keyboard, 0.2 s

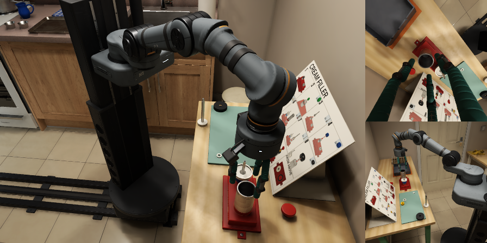R 158 582 423, 0 100 0, -99 0 17, 66. Base. Camera 1615, -2 66 75, 100 2 0

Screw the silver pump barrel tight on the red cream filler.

> f3
